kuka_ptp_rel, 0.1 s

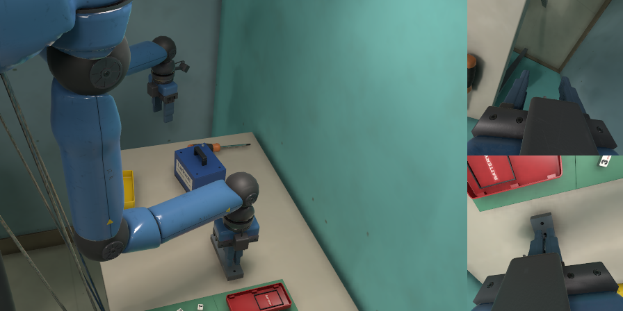R joints 2 -7 97 0 -90 108, 392 -229 47, 0 0 -100, -94 35 0, 8. L joints 16 25 58 0 -83 163, 561 349 60, 0 0 -100, 2 100 0, 55. Torso joints 808. Base. Camera -215 -873 1076, 52 58 -63, 79 -61 9

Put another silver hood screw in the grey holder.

R: PTP_REL {A1 -0.04, A2 0.17, A3 -0.38, A4 0.00, A5 0.21, A6 0.04}
R: GRIP(0.1)
L: PTP_REL {A1 -0.01, A2 0.03, A3 -0.06, A4 0.00, A5 0.02, A6 0.01}
